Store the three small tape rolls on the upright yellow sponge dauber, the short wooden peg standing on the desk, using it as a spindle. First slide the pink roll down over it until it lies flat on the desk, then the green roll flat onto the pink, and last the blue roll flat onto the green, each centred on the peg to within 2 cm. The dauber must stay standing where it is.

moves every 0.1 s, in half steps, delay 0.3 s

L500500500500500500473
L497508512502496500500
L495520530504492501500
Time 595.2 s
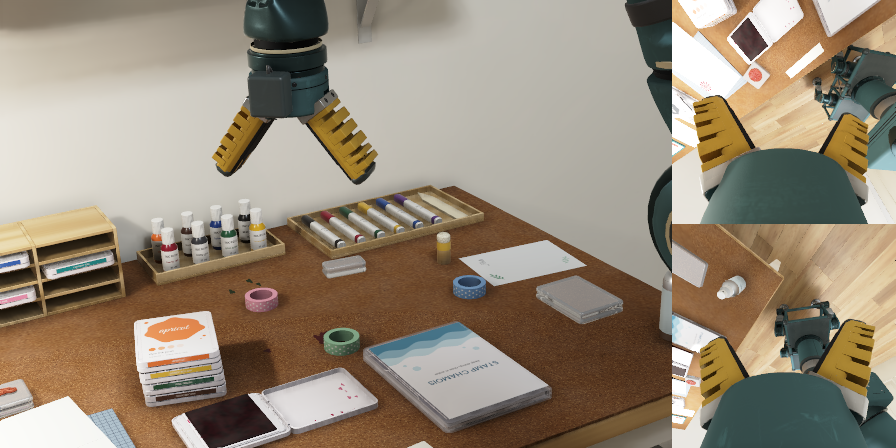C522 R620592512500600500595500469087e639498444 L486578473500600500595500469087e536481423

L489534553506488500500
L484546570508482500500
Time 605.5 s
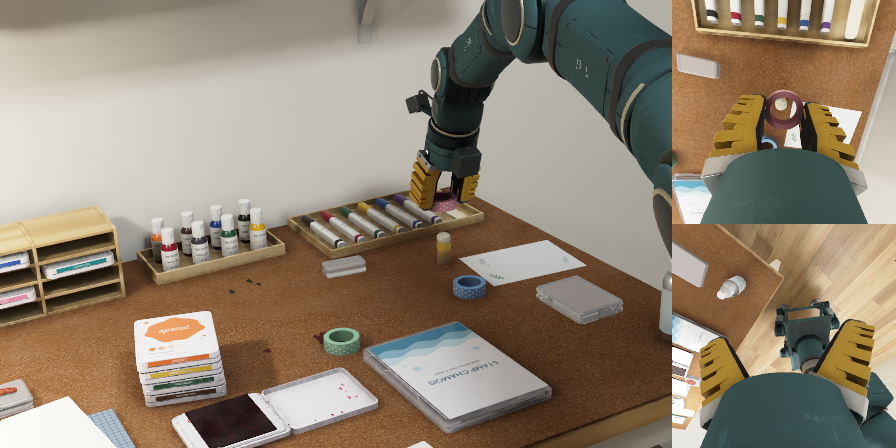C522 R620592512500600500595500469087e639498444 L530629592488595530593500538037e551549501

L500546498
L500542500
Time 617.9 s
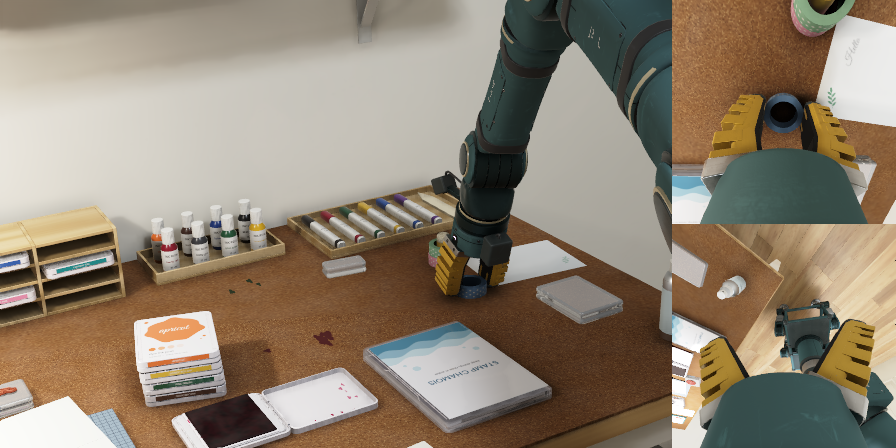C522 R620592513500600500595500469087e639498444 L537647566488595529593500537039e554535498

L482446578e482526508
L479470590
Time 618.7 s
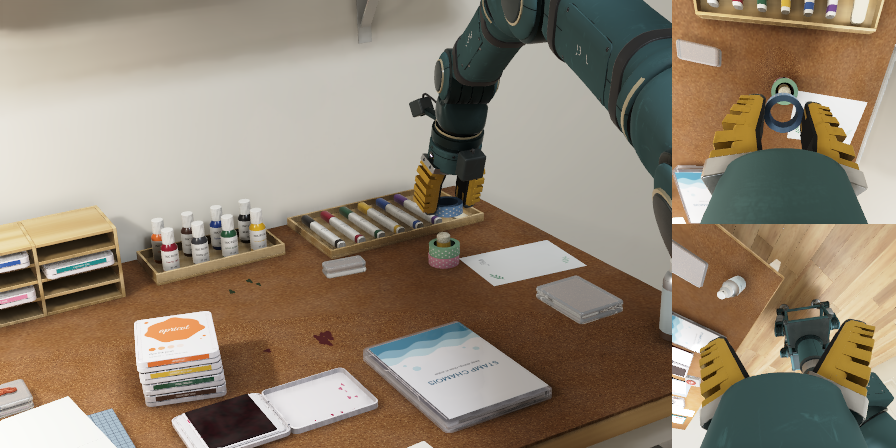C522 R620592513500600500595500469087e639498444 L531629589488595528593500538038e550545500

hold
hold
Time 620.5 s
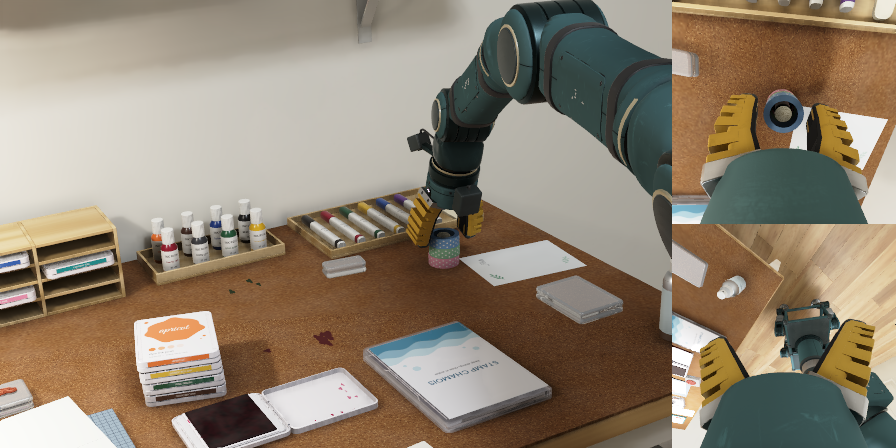C522 R620592512500600500595500469087e639498444 L530643591488595528593500538061e550559503

hold
L500480500
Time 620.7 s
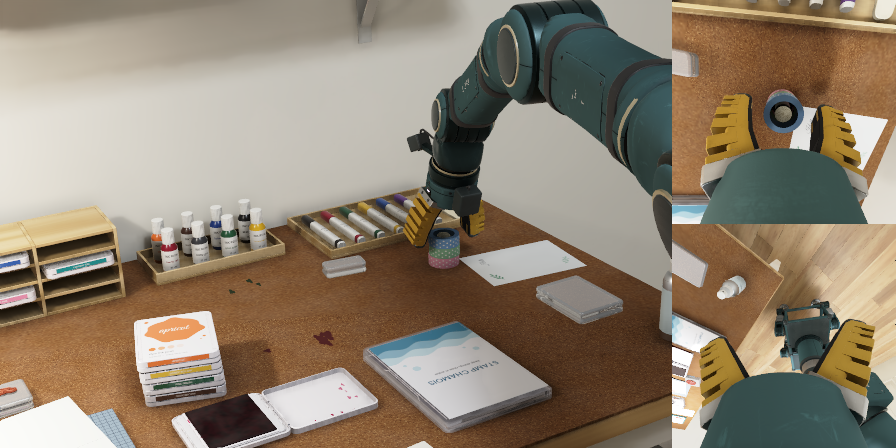C522 R620592512500600500595500469087e639498444 L530642591488595528593500538061e550559503

L500456498500500500526
L503432488
L506422475
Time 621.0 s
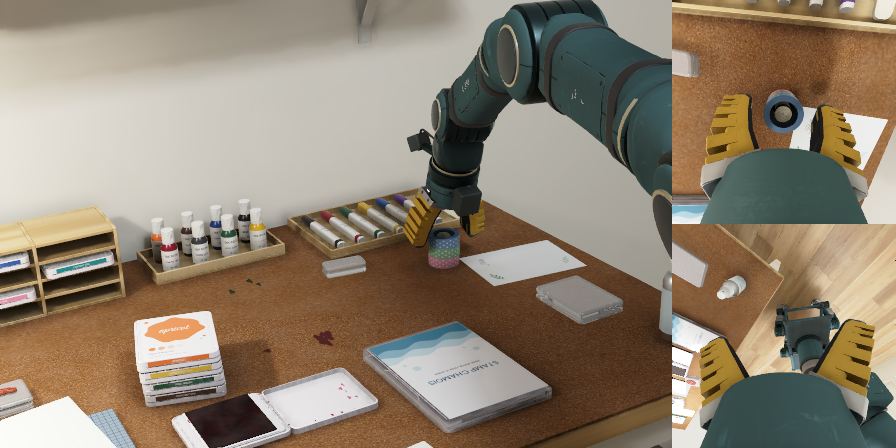C522 R620592512500600500595500469087e639498444 L530642591488595528593500538061e550559503

L508424459
L511438447
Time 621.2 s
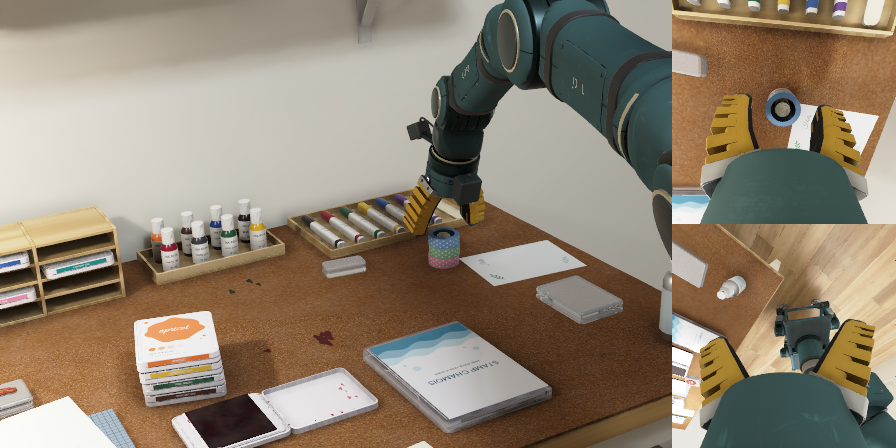C522 R620592512500600500595500469087e639498444 L530637591488595528593500537061e550555502

L510456453
L506472467
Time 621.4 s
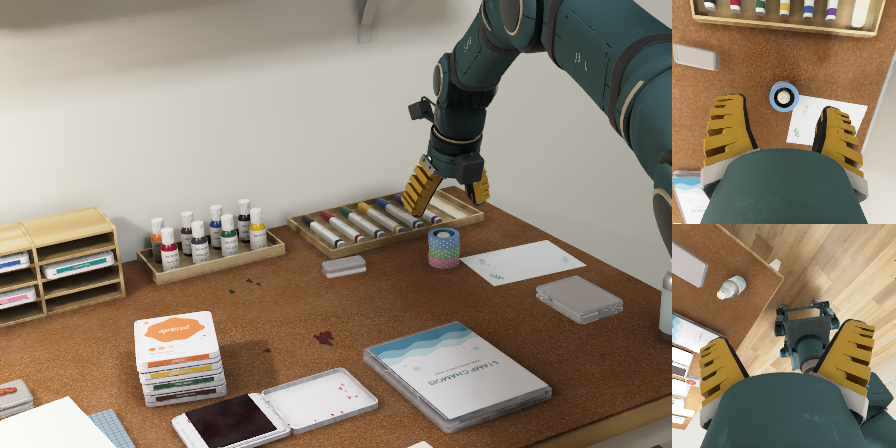C522 R620592512500600500595500469087e639498444 L531626586488595529593500537086e551540499

L503488482
hold
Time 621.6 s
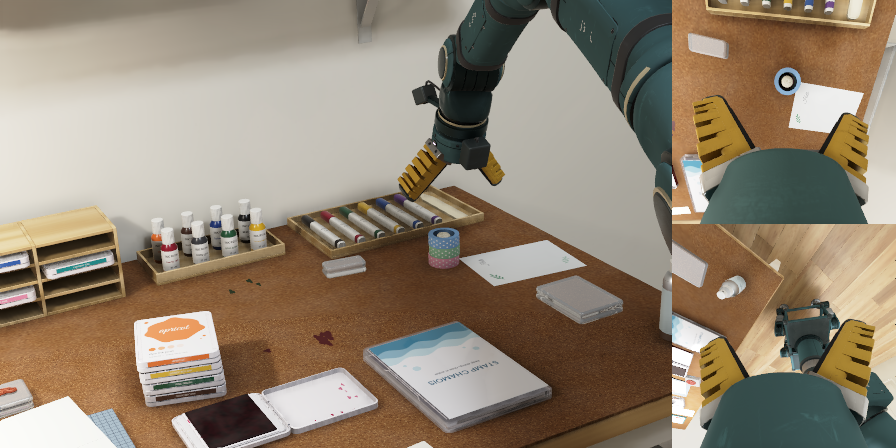C522 R620592512500600500595500469087e639498444 L532622582488595529593500538087e551535497

hold
hold
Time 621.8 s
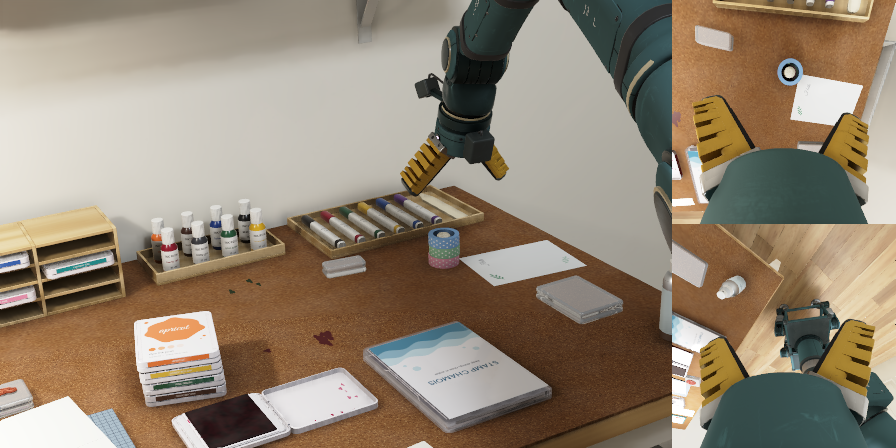C522 R620592512500600500595500469087e639498444 L533620579488595529593500538087e551529495

hold
hold
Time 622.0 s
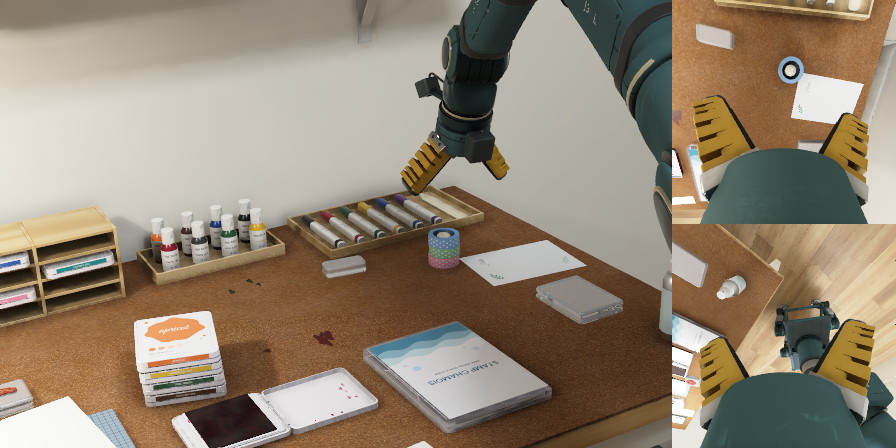C522 R620592512500600500595500469087e639498444 L533620579488595528593500538087e551528494

hold
hold
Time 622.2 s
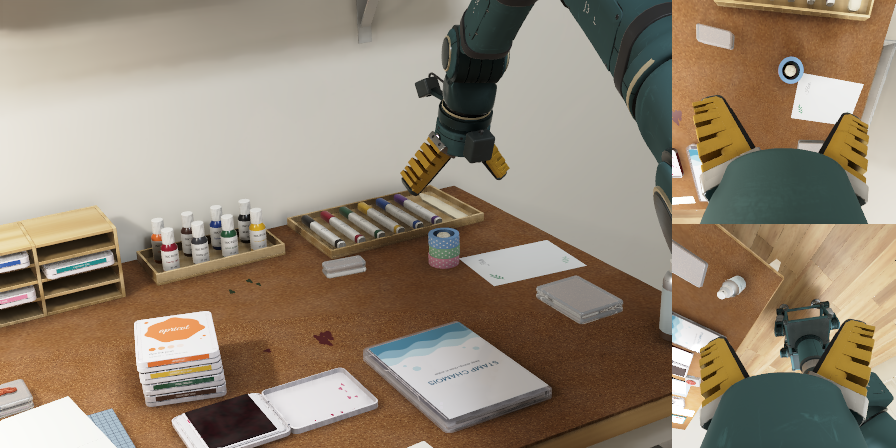C522 R620592512500600500595500469087e639498444 L533620579488595528593500538087e551528494

hold
hold
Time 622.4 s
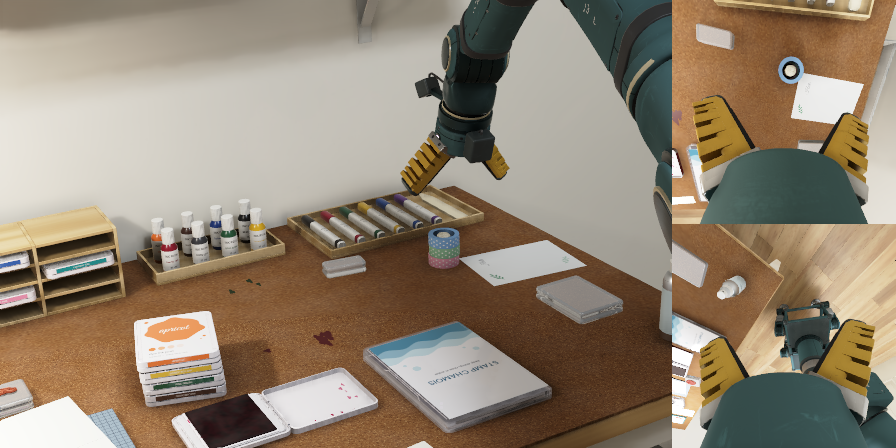C522 R620592512500600500595500469087e639498444 L533620579488595528593500538087e551528494

hold
hold
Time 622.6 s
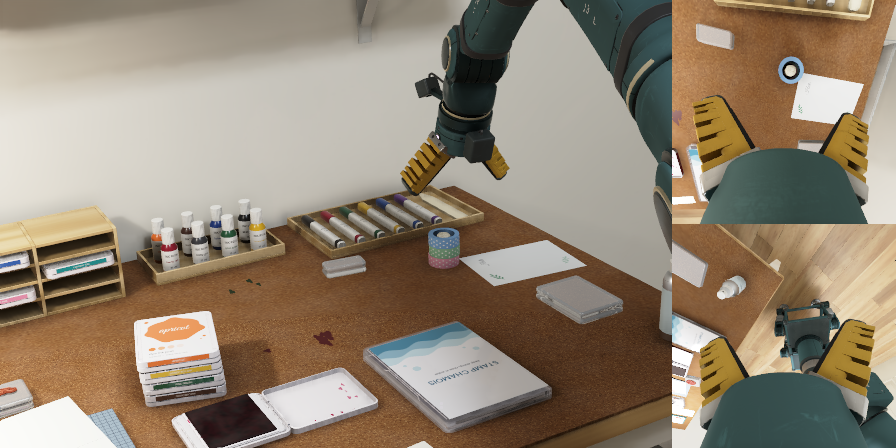C522 R620592512500600500595500469087e639498444 L533620579488595528593500538087e551528494

done
